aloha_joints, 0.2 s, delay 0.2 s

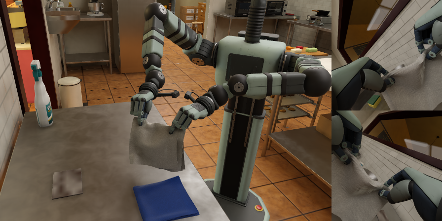R joints 137 29 16 107 -10 36 -33, 647 -189 1075, 61 21 -77, 78 2 62, 0, tips 12 32 103, 14 45 104, 5 38 53, -9 36 47. L joints 99 13 80 90 27 54 -39, 645 -81 1076, 59 -35 -73, -78 -2 -62, 0, tips 15 -34 103, 14 -47 104, 5 -38 53, -8 -36 47. Torso joints 736. Camera 1257 193 1475, -80 -39 -44, -45 89 3
[1.723, 0.230, 1.399, 1.568, 0.466, 0.951, -0.685, 0.00, 0.015, -0.034, 0.103, 0.014, -0.047, 0.104, 0.005, -0.038, 0.053, -0.008, -0.036, 0.047, 2.394, 0.510, 0.282, 1.876, -0.173, 0.634, -0.572, 0.00, 0.012, 0.032, 0.103, 0.014, 0.045, 0.104, 0.005, 0.038, 0.053, -0.009, 0.036, 0.047, 0.736]

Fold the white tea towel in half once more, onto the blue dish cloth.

[1.739, 0.195, 1.260, 1.368, 0.326, 1.010, -0.715, 0.00, 0.015, -0.046, 0.099, 0.016, -0.034, 0.099, 0.005, -0.038, 0.053, -0.008, -0.036, 0.047, 2.100, 0.362, 0.360, 1.381, -0.414, 0.412, -0.623, 0.00, 0.014, 0.047, 0.098, 0.016, 0.031, 0.098, 0.005, 0.037, 0.053, -0.009, 0.036, 0.047, 0.736]
